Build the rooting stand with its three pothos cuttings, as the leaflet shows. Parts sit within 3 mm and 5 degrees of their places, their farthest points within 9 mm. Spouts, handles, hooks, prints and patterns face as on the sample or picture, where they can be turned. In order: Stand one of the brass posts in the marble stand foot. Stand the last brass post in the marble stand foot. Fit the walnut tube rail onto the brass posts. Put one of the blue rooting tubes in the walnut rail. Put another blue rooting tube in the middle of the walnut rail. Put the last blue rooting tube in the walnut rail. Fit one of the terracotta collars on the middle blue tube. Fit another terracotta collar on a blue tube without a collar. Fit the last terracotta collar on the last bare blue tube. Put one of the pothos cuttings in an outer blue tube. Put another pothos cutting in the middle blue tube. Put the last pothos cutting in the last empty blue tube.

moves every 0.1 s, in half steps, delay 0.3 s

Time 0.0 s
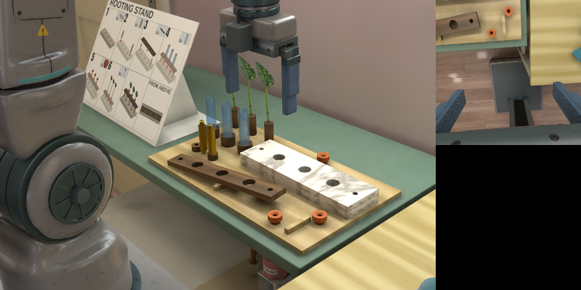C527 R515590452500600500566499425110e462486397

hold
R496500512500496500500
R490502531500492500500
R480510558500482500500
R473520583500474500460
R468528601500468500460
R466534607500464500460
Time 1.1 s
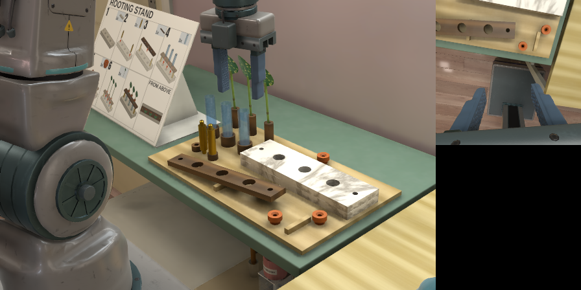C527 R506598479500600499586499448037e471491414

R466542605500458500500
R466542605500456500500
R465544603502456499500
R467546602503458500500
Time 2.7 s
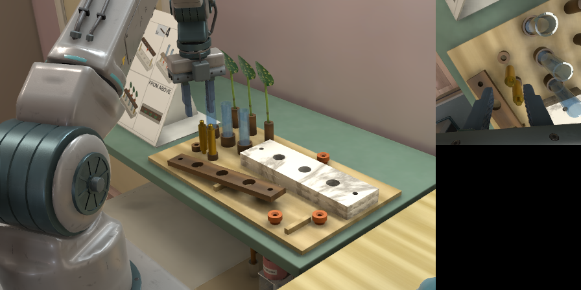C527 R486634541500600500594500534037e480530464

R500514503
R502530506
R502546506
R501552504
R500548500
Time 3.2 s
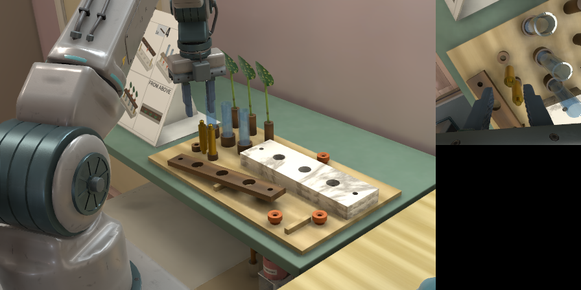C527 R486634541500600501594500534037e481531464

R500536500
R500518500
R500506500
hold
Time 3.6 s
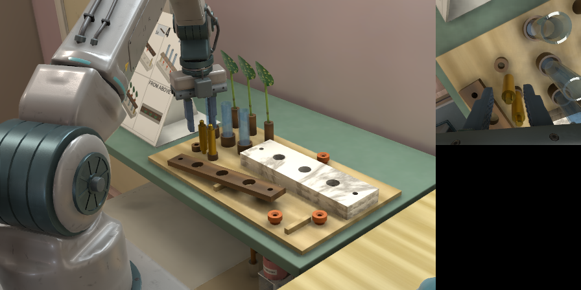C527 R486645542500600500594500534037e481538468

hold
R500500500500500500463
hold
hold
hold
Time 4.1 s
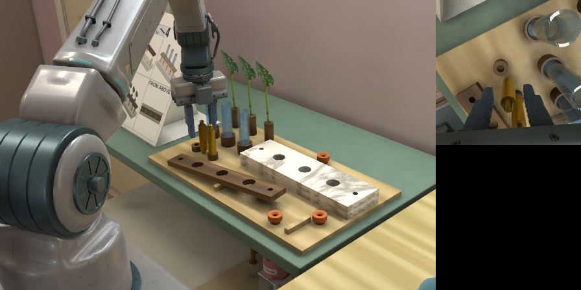C527 R486647542500600500594500534037e481538468

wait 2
R502478499
R502454499
R502422496500506500500
R503402493500514500500
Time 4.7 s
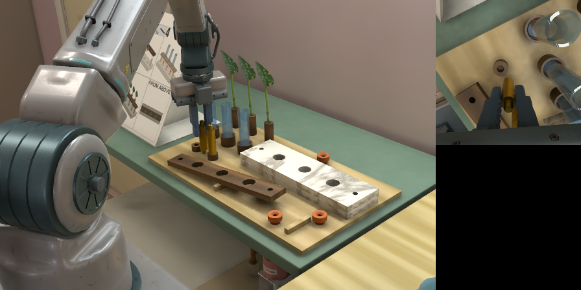C527 R486647542500600500594499534017e481538468

R511394485500520500500
R526406474500522500500
R548442464498524501500
R567478460498524501500
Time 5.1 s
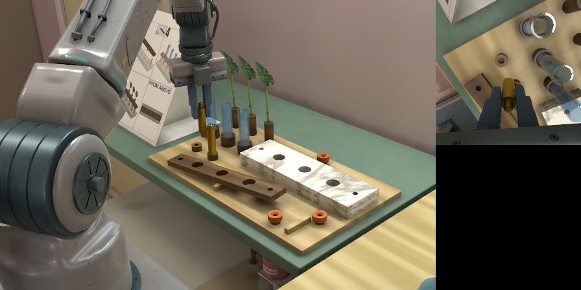C527 R486633541500600501595499530017e480530464

R581520462500524500500
R590546471500524500500
R589566481500524500500
R581568490500522500500
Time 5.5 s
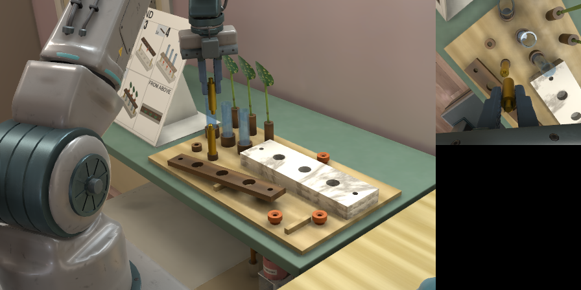C527 R497620534500600500599500512017e484521455

R558558496500516500500
R538540498500512500500
R518520502
R506506501
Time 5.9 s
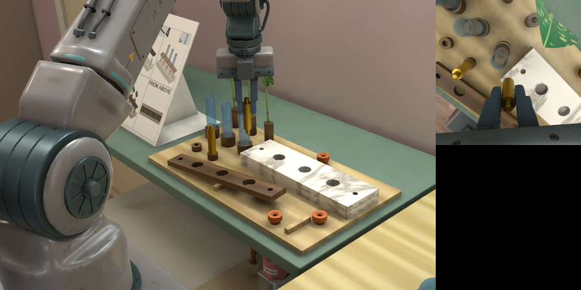C527 R514633530500600500600500496017e492529458

hold
hold
hold
R499506498502500499500
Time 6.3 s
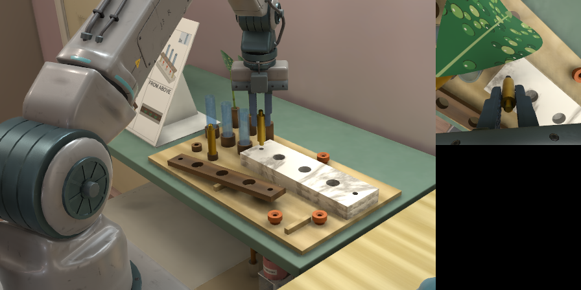C527 R518637530500600500600500492017e493532459

R499514498
R499518498
R499516498
R499516498
R499518498
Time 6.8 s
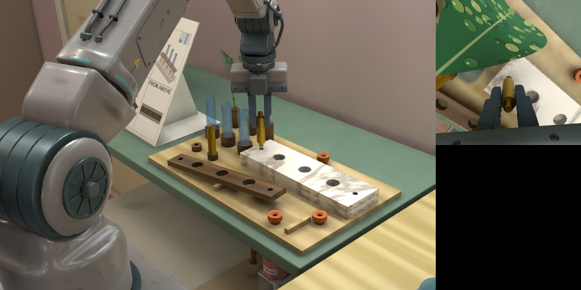C527 R517638530501600501600499492017e493532459

R500522500
R500522500
hold
hold
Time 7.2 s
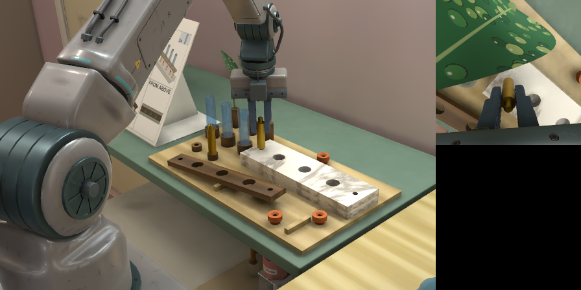C527 R517641530501600501600499492017e493533459

R499508498
R499500498
R499498498
hold
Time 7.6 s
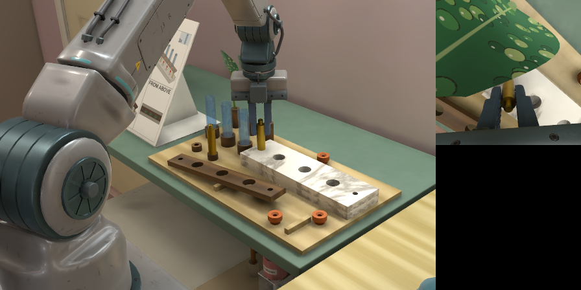C527 R517642530501600501600499492017e494534460

hold
R500498500500500500518
hold
hold
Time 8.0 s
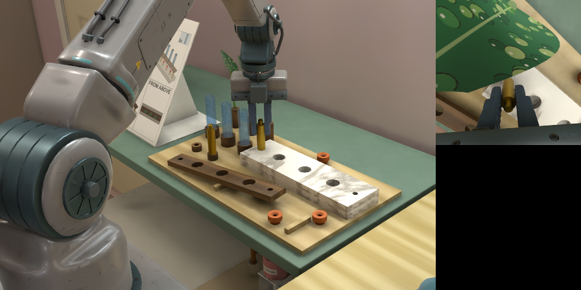C527 R517642530501600501600499492017e493533460

hold
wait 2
R499478498
R499456498
R493436500500510500500
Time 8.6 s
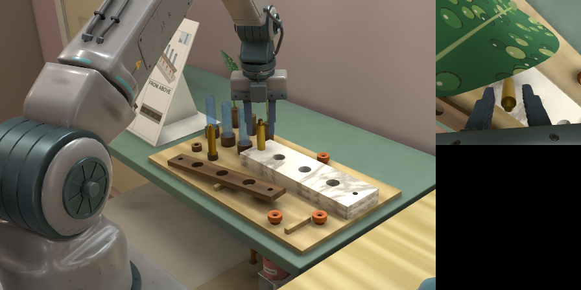C527 R517642530501600501600499492035e493533460

R484436502498520501500
R466450507499534498500
R448474510499544498500
R433496513498554501500
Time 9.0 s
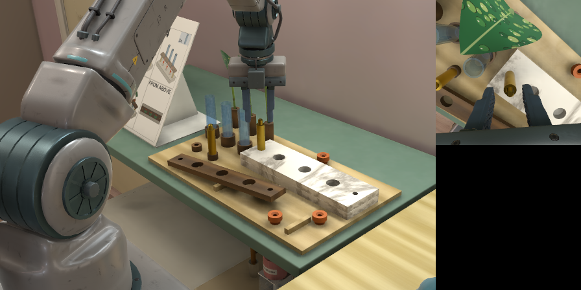C527 R516631530501600501599499486035e491527457

R427508515500560503503
R426518513498562501500
R429522513500560500500
R444526510500548500500
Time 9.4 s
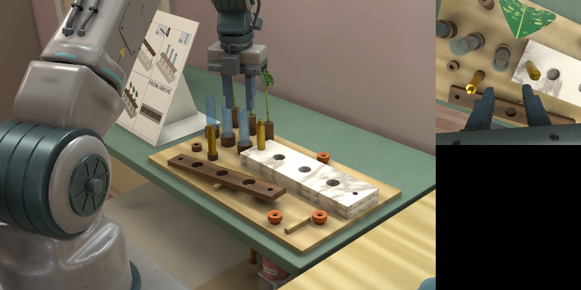C527 R505628532501600500590499456035e484525458

R463524507500532500500
R482516503500516500500
R494506502
hold
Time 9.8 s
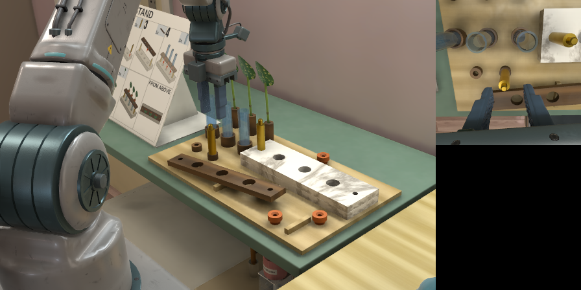C527 R492633535501600500568499426038e474525462

hold
hold
R500514500
R502528499
R502544499498500501500
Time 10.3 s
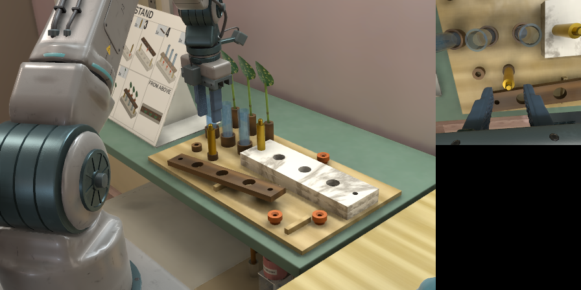C527 R491634535501600500564499424038e472526463

R500548500
R500544500
R500532500
R500516500
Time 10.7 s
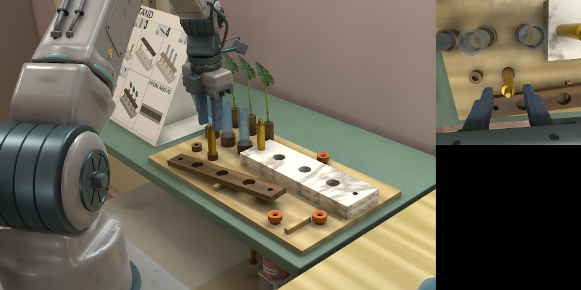C527 R491640535501600499564499424038e473529465

hold
hold
hold
R500500497500500500463
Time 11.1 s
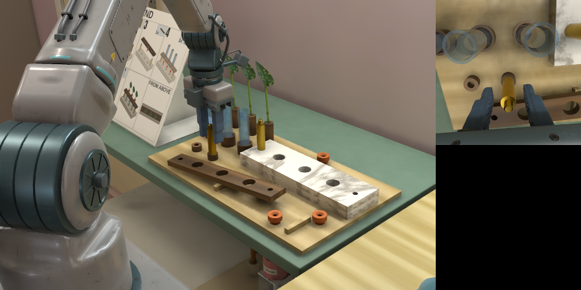C527 R491646535501600499565499424038e473533467

hold
hold
hold
hold
hold
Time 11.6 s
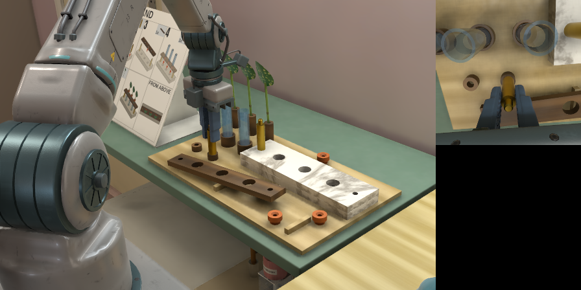C527 R491646535501600499565499424017e473533467

R500482500
R502462499
R515448490500492500500
R530450474500484500500
R555460456500476500500
R572472439500468500500
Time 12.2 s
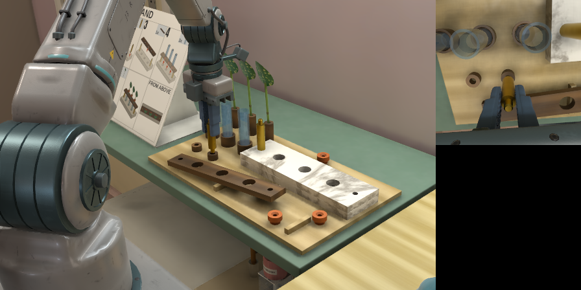C527 R492640534501600499566499425017e474529465

R584482431500462500500
R585488430500460500500
R585492430500458500500
R585494430500458500500
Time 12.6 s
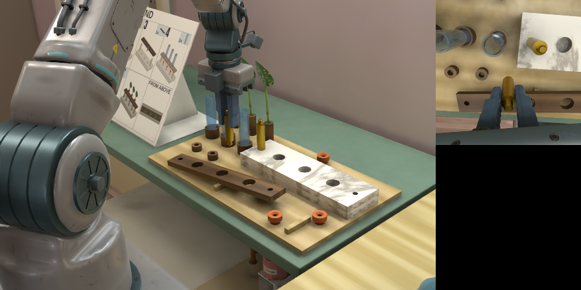C527 R503634525501600500578499437017e479523459

R586496432498456501500
R586498432498456501500
R585502430500456500500
R587502429500458500500
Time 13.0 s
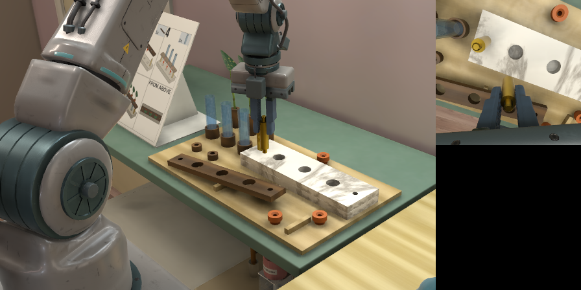C527 R521633511501600500593499463017e490518449

R585504430500458500500
R585506433499460498500
R582510435499462498500
R575512440500468500500
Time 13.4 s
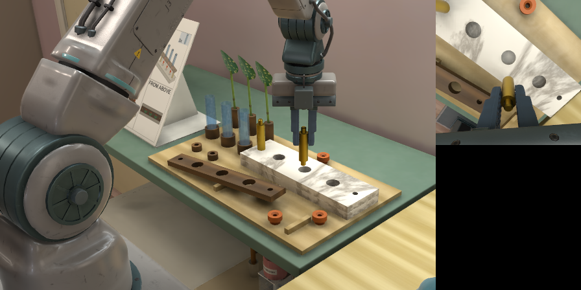C527 R538633496500600499600500493017e502517440

R557516452500476500500
R537516469500484500500
R516510488
hold
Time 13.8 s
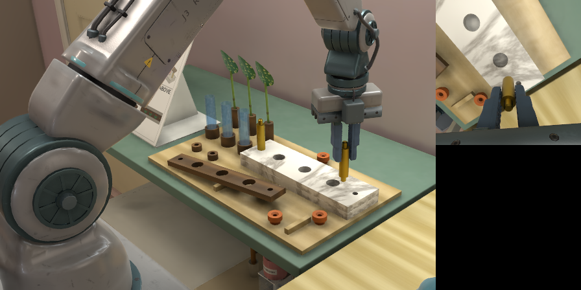C527 R555636482500600499598500519017e514520429

hold
hold
R499506498502500499500
R497514500
R499516498
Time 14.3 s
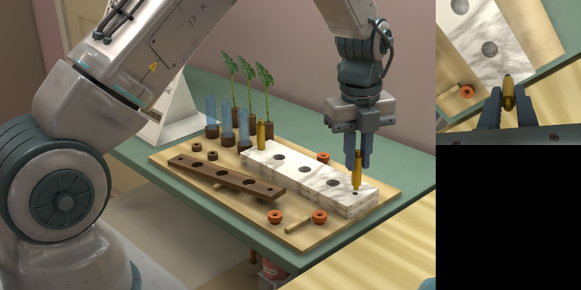C527 R558637481500600499597500523017e515521429

R498516501
R500516500
R500518500
R500520500
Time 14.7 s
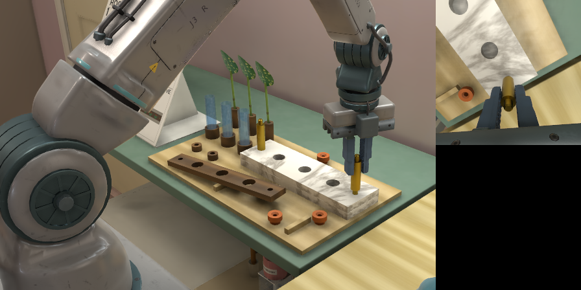C527 R557640481501600499597499523017e516522429

R500522500
hold
R499516498
hold
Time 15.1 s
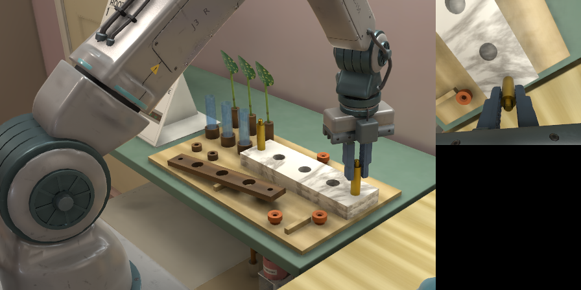C527 R557642481501600499597499523017e517523430

hold
R499508498
R500500500
R500498500
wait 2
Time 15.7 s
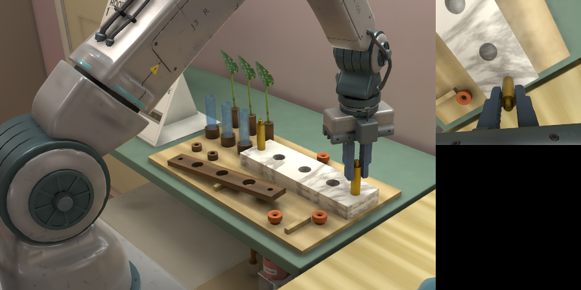C527 R557642481501600500597499523017e517523430

R499498498500500500518
hold
hold
R500500500
hold
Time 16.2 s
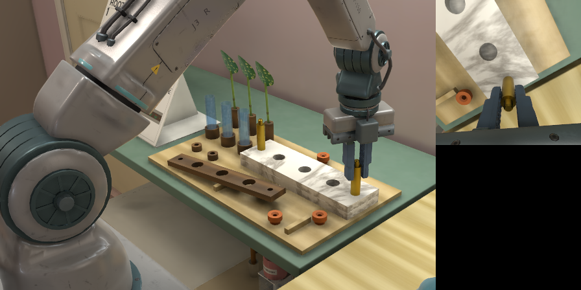C527 R557642481501600499597499523024e516523430

hold
R500480500
R500460500
R492444503500498500500
R481444508500494500500
R458460520500488500500
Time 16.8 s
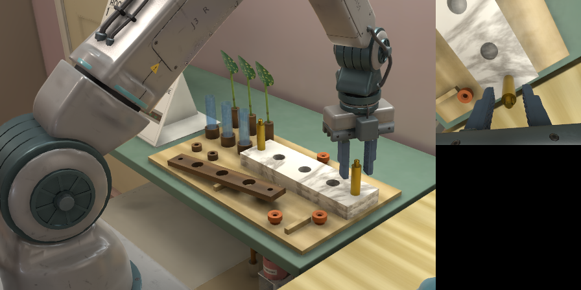C527 R557640481501600499597499523035e516522429

R433482530497484500500
R413502539497480500500
R403514546497476500528
R399524547497472500500
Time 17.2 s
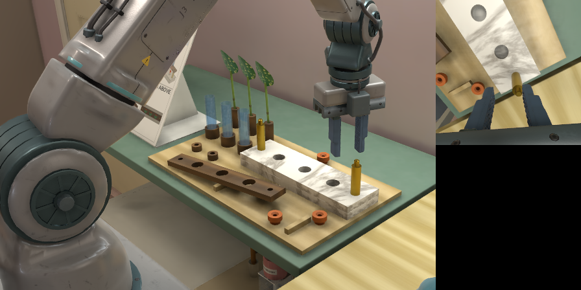C527 R551630483501600499596499528035e511516427

R399528547497472500500
R400530546494472499500
R401530547496472498500
R401534547497470500500
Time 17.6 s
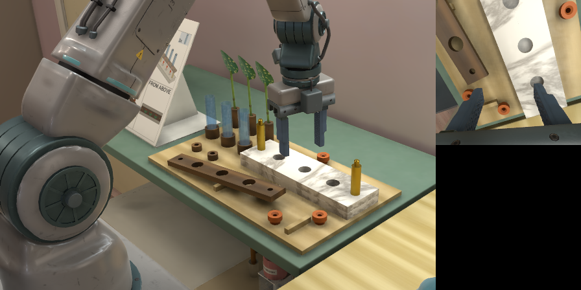C527 R532633493502600498590499545063e504515434

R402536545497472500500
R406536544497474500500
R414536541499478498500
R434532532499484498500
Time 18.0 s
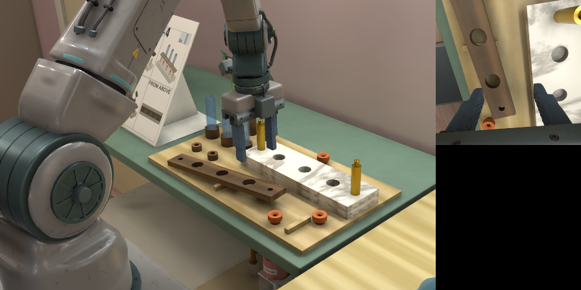C527 R512640502503600495579500562063e497517443

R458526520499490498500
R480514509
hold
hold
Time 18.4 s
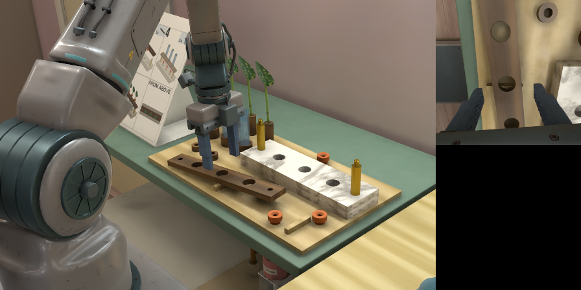C527 R495648510506600494569500573063e489523454

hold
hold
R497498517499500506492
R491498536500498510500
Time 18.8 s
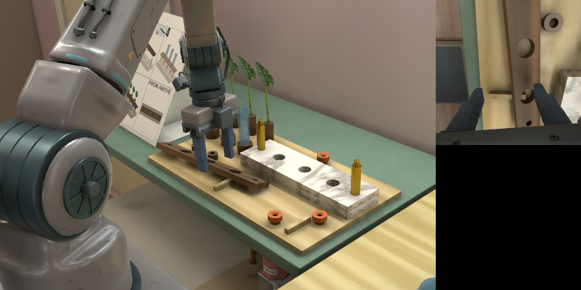C527 R494648511506600494569500573063e489524455

R486502554498498514500
R484508558497500517500
R487522544498500514500
R492536520
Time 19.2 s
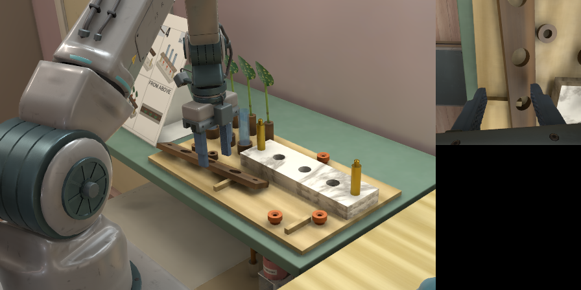C527 R493648515501600494568504573055e490526456

R493540505
R496534501501500502500
R499522498
hold
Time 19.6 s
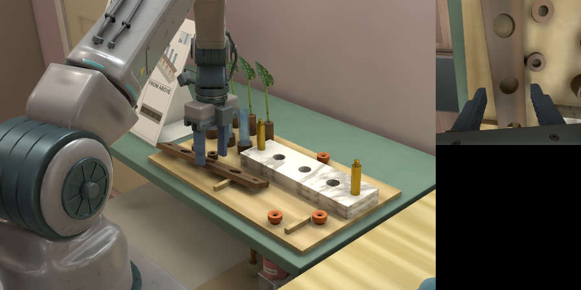C527 R491653522494599492567510573055e494535461

hold
hold
R500500500500500500460
R500500500500500500460
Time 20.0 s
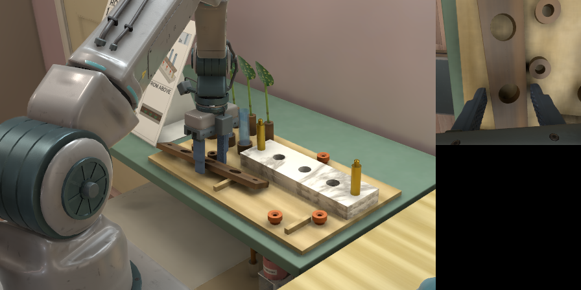C527 R490657522493599492567510573055e494538462

R500500500500500500460
R500500500500500500490
R500500500500500500490
R500500500500500500490
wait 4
R500480500
R503456498
R517432486504502495500
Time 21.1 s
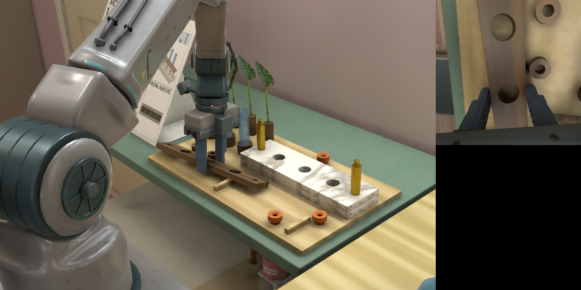C527 R490657522493599492567510573043e494538462

R534424471507504493500
R557426460512506489500
R576436451512506489500
R590446451512508486500
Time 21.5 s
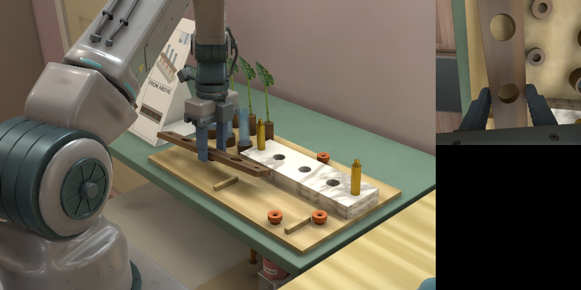C527 R492648521495600494568508573043e494533459

R598452458514508485500
R604460463514508485500
R607466468514506485500
R608478476512506486500
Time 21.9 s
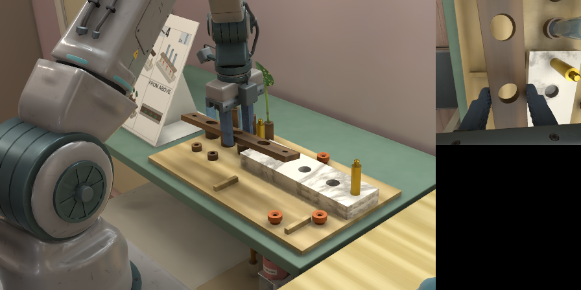C527 R511634511505600505572493569043e496516443

R598490482511506488500
R574506490508506490500
R548516495505504494500
R523514498
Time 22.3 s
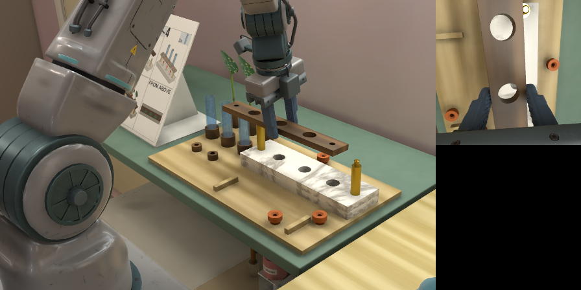C527 R530629506513598512573482565043e498512436

R509506499500500497500
hold
hold
hold
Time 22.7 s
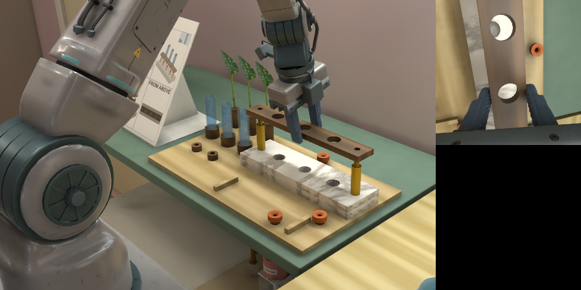C527 R539631504517597515574477563043e502514436

hold
R498506501
R498514501501500502500
R500518500
R502518499
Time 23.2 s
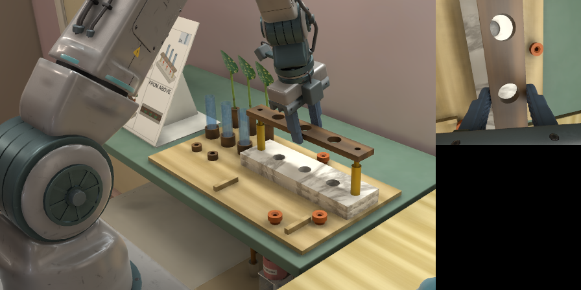C527 R539631504518597515574477563043e501514436

R500516500
R500518500
R500520500
R500520500
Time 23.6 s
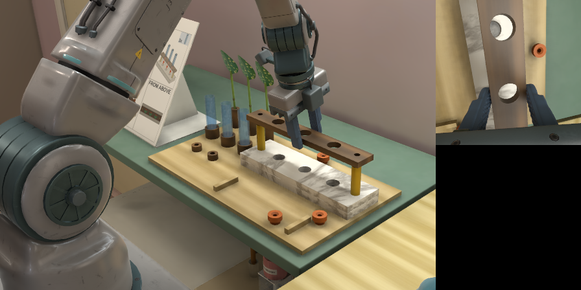C527 R539635505518597515574477563043e502516438

R500514500
hold
hold
R499506498
